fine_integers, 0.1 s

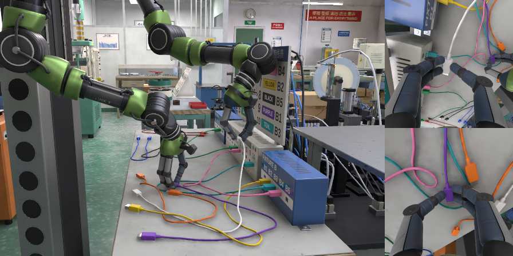R 322 -85 17, 0 0 -100, -48 -88 0, 11, tips 0 -14 144, 12 13 146, -12 14 147. L 503 -30 152, -1 -1 -100, -90 -44 1, 10, tips 0 11 144, 12 -16 147, -12 -18 145. Base. Camera 497 -982 383, -13 97 -22, 99 13 0
32158,-8502,1696,30421,-7834,13,1080,0,-1398,14395,1151,1347,14631,-1151,1438,14650,50350,-2987,15227,26549,-16623,-9,1047,0,1050,14353,1152,-1583,14685,-1151,-1829,14533,0,0,0

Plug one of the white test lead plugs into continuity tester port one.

32145,-8513,1697,30422,-7826,15,1143,0,-1475,14389,1151,1447,14631,-1151,1538,14650,50338,-2986,15244,26545,-16636,2,0,0,-1568,12799,1152,926,13497,-1152,247,13673,-12,-10,-1
